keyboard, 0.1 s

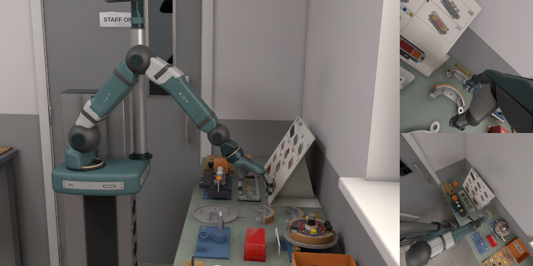R 189 550 1441, 5 100 2, 98 -4 -21, 71, tips 15 4 125, 24 90 126, 6 89 125. Base. Camera 627, 0 23 97, 100 -1 0

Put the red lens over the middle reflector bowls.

> x1 B 0 0 -0.5
